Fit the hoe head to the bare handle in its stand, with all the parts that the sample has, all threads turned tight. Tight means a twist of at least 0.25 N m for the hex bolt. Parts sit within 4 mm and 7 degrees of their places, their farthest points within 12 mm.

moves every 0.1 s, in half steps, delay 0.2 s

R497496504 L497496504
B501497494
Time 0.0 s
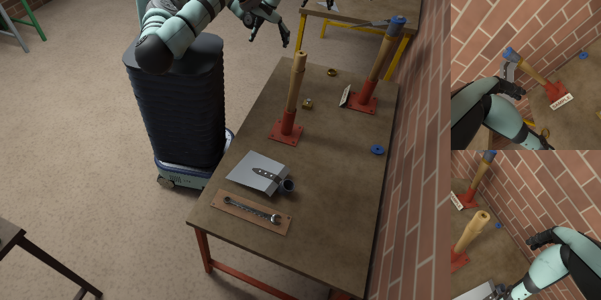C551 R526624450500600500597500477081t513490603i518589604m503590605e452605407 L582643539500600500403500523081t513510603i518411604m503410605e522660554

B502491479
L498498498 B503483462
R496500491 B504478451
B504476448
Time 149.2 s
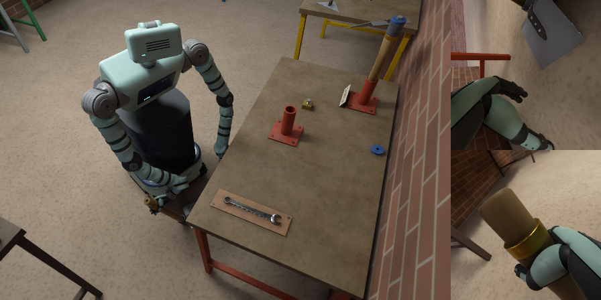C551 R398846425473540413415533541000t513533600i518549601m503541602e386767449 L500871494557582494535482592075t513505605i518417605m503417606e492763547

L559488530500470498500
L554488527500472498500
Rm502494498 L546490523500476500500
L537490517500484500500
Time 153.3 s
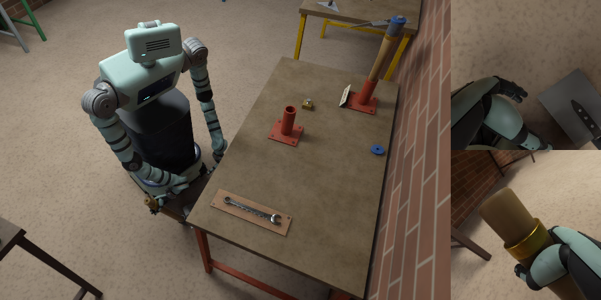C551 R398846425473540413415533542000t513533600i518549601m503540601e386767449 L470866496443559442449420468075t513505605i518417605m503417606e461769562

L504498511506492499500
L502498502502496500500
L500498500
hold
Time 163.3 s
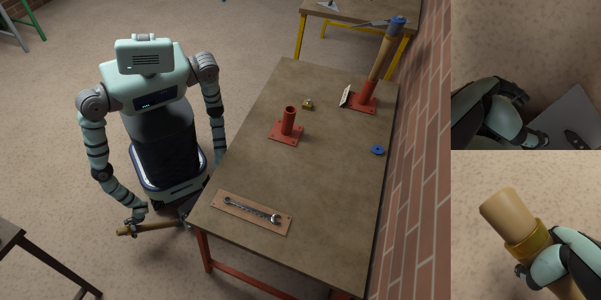C551 R368876406504573432440556557000t513532600i517548601m503541602e357764435 L471868468436563457445423469055t513495605i518427606m504427605e477769532

R494506497503500494500m499494497
R496502499503500496500
R498500500
hold
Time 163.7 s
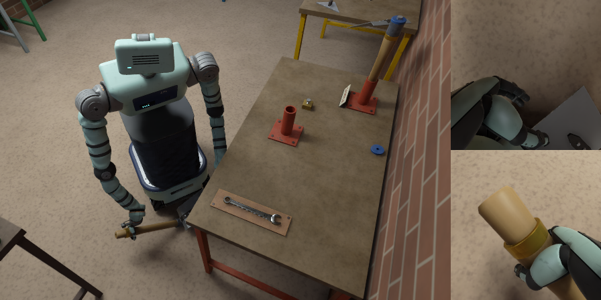C551 R367879405508575434442557558000t513532600i518548601m506540602e360765436 L471868468436563457445423469055t513495605i518427606m504427605e477769532

R500496502
hold
hold
hold
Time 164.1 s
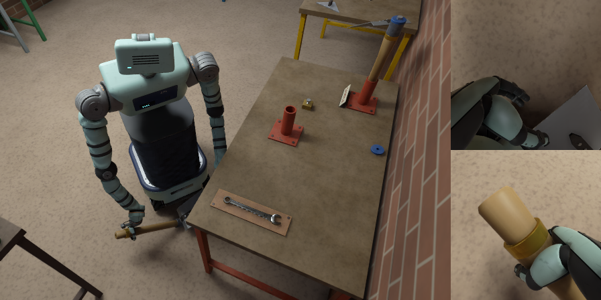C551 R367880405508575434443557559000t513532600i518548601m506540602e361765437 L471868468436563457445423469055t513495605i518427606m504427605e477769532

hold
hold
hold
hold
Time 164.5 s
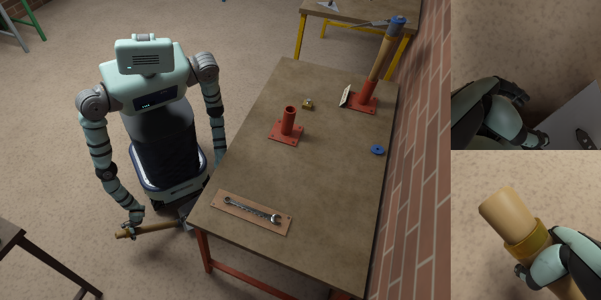C551 R367880405508575434443557559000t513532600i518548601m506540602e361765437 L471868468436563457445423469055t513495605i518427606m504427605e477769532

hold
hold
hold
hold
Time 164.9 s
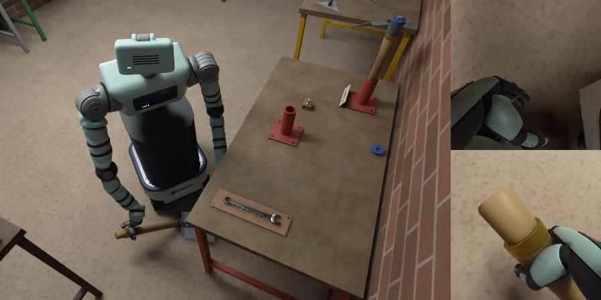C551 R366879405507575434443557559000t514532600i518548601m506540602e361765437 L471868468436563457445423469055t513495605i518427606m504427605e477769532

hold
Ri499492498m498493497
hold
L502498502500498500500t500499500i500501500m500503500
L507498507502490500500t500494500i500503500m500505500e507498503
